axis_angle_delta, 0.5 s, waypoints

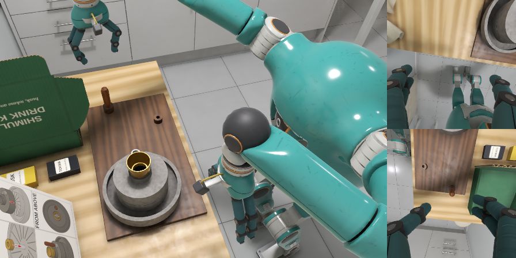R 579 -327 282, -1 -1 -100, 100 7 -1, 69, tips 0 -44 146, 12 43 147, -12 42 147. L 448 181 236, 0 0 -100, 0 -100 0, 126, tips 0 75 145, 12 -74 147, -12 -74 147. Base. Camera 667 445 877, -28 -57 -77, -91 40 4

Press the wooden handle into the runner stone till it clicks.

right position: 0.1 -3.8 -9.8; rotation: 0.01 0.00 -1.00 7.2; gripper: 7.0; thumb: 0.0 -0.1 0.0; index: 0.0 0.0 0.0; middle: 0.0 0.0 0.0
base: 0.0 0.0 0.0
